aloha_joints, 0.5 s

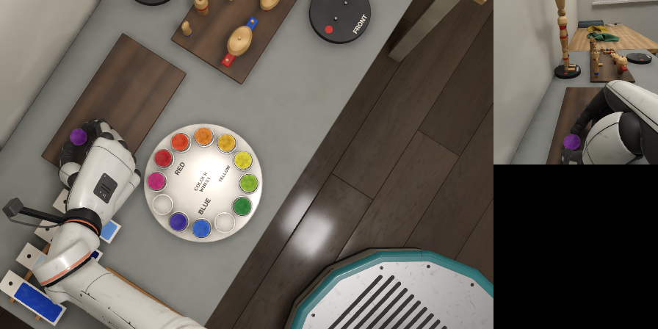R joints -20 66 65 130 -63 5, 870 96 33, 61 -2 -79, 0 -100 2, 12, tips 21 43 176, 22 91 178, 9 62 105, -14 57 93, -30 56 84. Torso joints 523. Base. Camera 559 -19 1357, 5 -4 -100, -72 -70 0
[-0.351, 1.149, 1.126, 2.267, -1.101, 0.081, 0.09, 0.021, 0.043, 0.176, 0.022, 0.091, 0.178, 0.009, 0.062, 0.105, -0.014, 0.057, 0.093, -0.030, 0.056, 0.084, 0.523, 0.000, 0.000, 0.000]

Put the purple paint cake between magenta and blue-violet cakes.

[-0.358, 1.025, 1.279, 2.237, -1.085, 0.101, 0.00, 0.022, 0.050, 0.175, 0.023, 0.085, 0.176, 0.009, 0.061, 0.096, -0.014, 0.058, 0.085, -0.030, 0.058, 0.077, 0.523, 0.000, 0.000, 0.000]
